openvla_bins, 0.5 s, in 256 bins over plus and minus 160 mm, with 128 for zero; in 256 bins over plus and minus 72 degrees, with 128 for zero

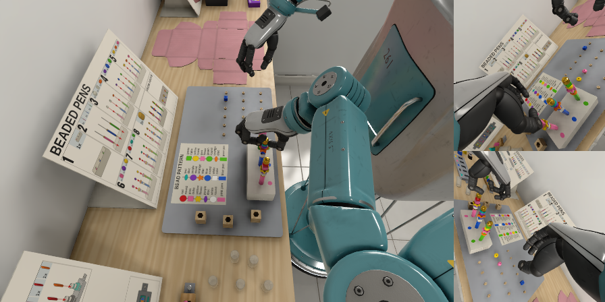R 79 -216 653, 1 55 83, -88 40 -25, 25, tips 15 28 124, 23 67 125, 6 67 125. L 75 -12 571, 1 55 84, 96 23 -16, 17, tips 17 -24 106, 17 -69 107, 6 -44 74. Base. Camera 660, -1 -55 -84

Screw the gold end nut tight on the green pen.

128 128 128 128 128 128 74 128 128 128 128 128 128 128 128 128 137 118 141 128 127 126 45 128 128 128 128 128 128 128 128 128 128 128 128
